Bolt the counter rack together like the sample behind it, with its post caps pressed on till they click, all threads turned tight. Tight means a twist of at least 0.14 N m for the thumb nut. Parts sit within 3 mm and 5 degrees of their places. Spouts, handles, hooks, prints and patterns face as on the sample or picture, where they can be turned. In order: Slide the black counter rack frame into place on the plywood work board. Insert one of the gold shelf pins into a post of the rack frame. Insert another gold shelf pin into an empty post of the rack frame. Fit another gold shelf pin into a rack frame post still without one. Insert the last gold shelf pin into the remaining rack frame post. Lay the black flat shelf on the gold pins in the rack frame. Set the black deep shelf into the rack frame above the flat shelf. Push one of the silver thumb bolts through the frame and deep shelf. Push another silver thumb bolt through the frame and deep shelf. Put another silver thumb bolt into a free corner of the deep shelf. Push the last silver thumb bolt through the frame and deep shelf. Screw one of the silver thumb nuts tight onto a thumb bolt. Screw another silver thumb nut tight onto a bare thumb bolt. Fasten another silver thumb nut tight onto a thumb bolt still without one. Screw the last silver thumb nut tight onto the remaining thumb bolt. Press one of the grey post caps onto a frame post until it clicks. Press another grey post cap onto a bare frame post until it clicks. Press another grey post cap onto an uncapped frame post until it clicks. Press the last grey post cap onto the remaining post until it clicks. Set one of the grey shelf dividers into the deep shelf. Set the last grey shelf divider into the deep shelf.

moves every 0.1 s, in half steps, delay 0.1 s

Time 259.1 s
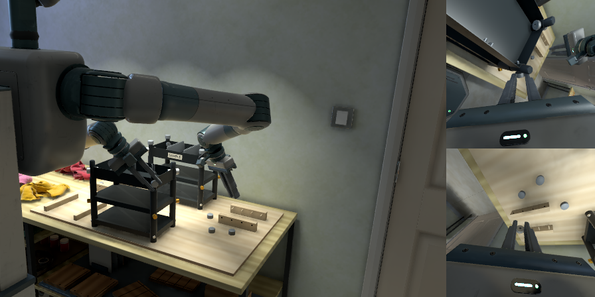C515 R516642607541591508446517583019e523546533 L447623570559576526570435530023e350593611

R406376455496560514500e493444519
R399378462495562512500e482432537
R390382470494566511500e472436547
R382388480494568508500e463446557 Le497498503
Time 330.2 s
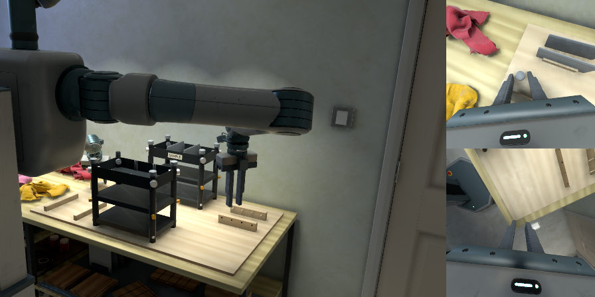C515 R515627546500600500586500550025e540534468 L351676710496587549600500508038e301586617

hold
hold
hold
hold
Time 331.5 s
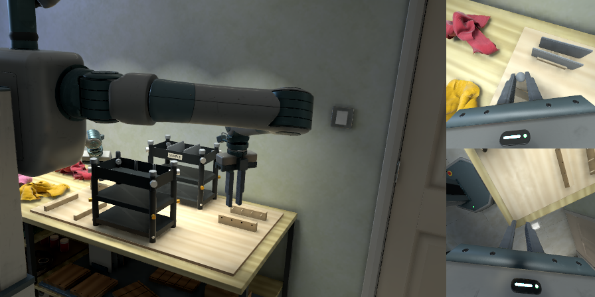C515 R515627546500600500586500550025e540534468 L355666704496586550600500508026e295583618

L581390419e517472519
L578390411e522470521
L573392405
L568392399
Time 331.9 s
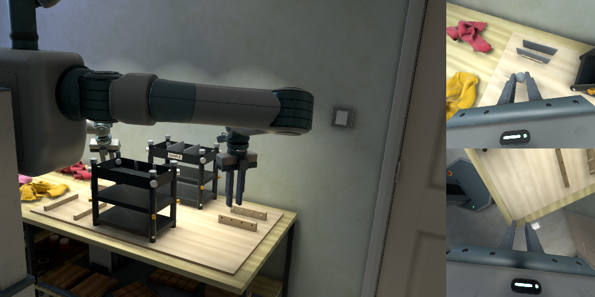C515 R515627546500600500586500550025e540534468 L370647691496586550600500508025e296578620

L564394394
L558398388
L553402382e551480518
L549404378e556476520
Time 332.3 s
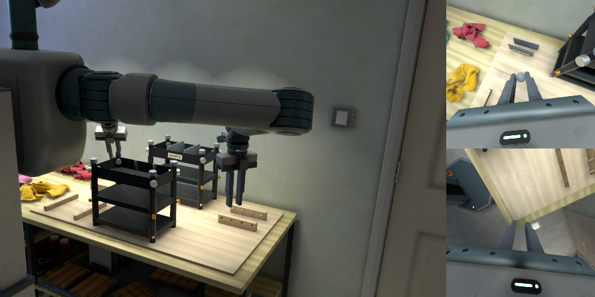C515 R515627546500600500586500550025e540534468 L382629673496586550600499508025e301575623

L545410374e561450529
L540420370e563426535
L532432371e567408536
L521452392e558418529
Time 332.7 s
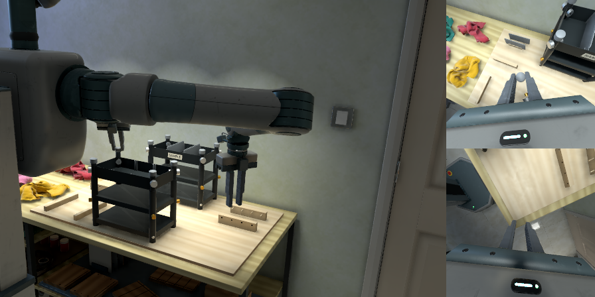C515 R515627546500600500586500550025e540534468 L391613652497586551600499508025e310567628

L513474419e547434520
L504490451e528462510
L500498476e517480504
hold
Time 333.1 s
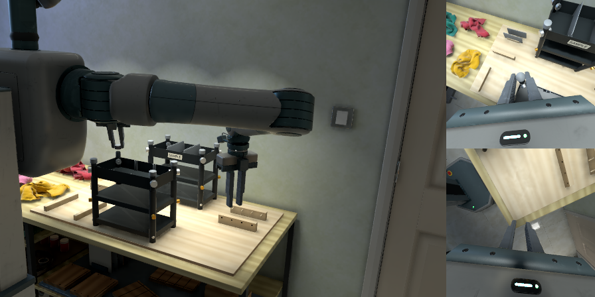C515 R515627546499600500586500550025e540534468 L395607636496586551600500508025e318555632

hold
hold
L499506499497500500500e503496500
L499514499e499494501
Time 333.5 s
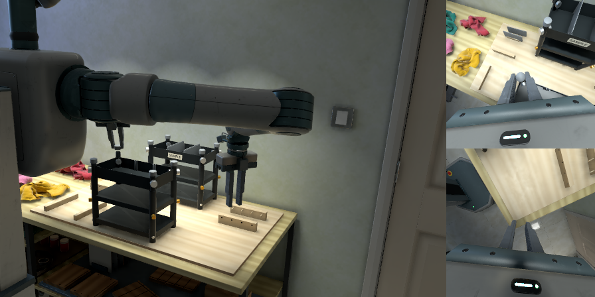C515 R515627546500600500586500550025e540534468 L395607635496587550600500509025e319554632

L499518499e501490501
L497518500e501488501
L497518500e500486503
L496516498e501490501
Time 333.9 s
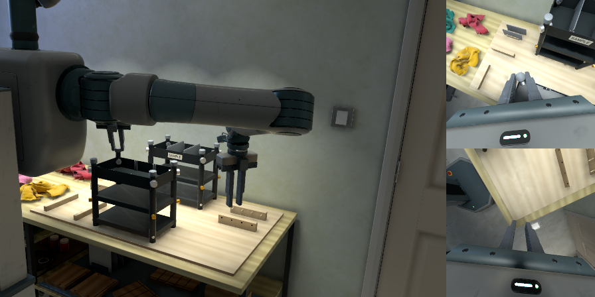C515 R515627546499600500586500550025e540534468 L395610635496587549600500509025e319553632

L496512498e501490501
Le503494500
hold
hold
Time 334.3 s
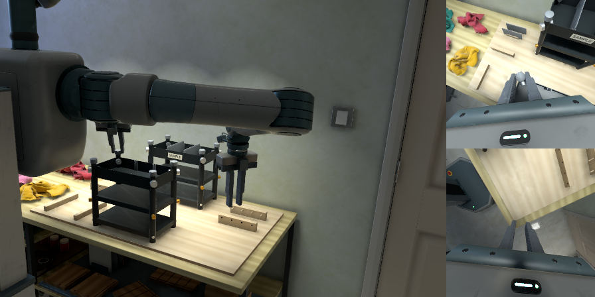C515 R515627546500600500586500550025e540534468 L395612635496587549600500509025e319550633

R497498500499500499500 L496502498499500499510
hold
hold
L499498499500500500500
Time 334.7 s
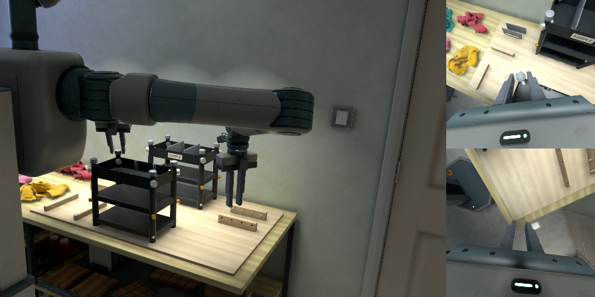C515 R515627546500600500586500550025e540534469 L395612635496587549600500509035e318551633

L500490500
L498478504e503464506
L497470508e501450507
L495468510
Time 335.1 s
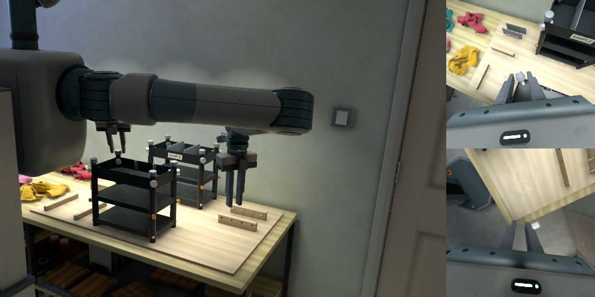C515 R515627546500600500586500550025e540534469 L395611636496587549600500509035e319549633

L495476507
hold
hold
L497496500
